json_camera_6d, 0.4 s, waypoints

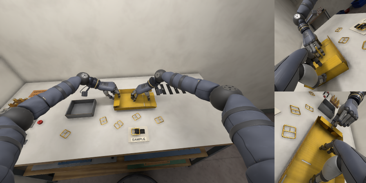R 30 56 738, 0 69 73, -100 0 0, 92, tips 13 -4 125, 22 98 127, 4 108 124, -13 102 122, -28 101 104. L -143 39 703, 30 65 70, -95 26 16, 13, tips 15 -29 124, 15 -69 126, 7 -44 72, -9 -41 64, -21 -39 58. Base. Head 0 46. Camera 581, 0 -70 -72
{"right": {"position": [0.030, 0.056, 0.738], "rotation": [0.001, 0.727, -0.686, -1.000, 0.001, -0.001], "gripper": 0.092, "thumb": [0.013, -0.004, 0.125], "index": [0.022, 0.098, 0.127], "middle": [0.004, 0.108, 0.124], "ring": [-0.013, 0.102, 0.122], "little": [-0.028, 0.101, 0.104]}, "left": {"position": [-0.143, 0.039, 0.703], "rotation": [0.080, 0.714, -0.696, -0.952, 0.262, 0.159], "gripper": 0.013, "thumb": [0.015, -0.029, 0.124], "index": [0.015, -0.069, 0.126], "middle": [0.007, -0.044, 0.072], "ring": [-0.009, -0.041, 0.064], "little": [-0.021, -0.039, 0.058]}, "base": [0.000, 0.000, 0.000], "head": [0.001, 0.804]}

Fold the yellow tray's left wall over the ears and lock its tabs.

{"right": {"position": [0.036, 0.076, 0.759], "rotation": [0.000, 0.716, -0.698, -1.000, 0.022, 0.022], "gripper": 0.077, "thumb": [0.015, 0.010, 0.127], "index": [0.020, 0.093, 0.128], "middle": [0.004, 0.101, 0.126], "ring": [-0.013, 0.102, 0.122], "little": [-0.028, 0.100, 0.104]}, "left": {"position": [-0.144, 0.048, 0.718], "rotation": [0.081, 0.710, -0.700, -0.993, 0.121, 0.008], "gripper": 0.000, "thumb": [0.015, -0.036, 0.123], "index": [0.016, -0.056, 0.123], "middle": [0.007, -0.044, 0.067], "ring": [-0.010, -0.041, 0.061], "little": [-0.021, -0.039, 0.055]}, "base": [0.000, 0.000, 0.000], "head": [0.001, 0.804]}
